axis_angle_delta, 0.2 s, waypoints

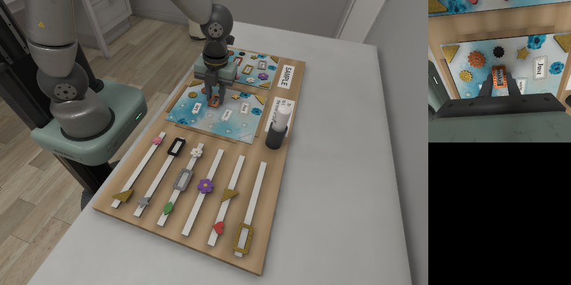R 413 168 39, 0 0 -100, 100 0 0, 29. Camera 592 -349 503, -21 59 -78, 94 34 1

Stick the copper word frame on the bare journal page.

position: 0.0 0.0 -0.5; rotation: -0.36 -0.37 0.85 0.1; gripper: 2.3
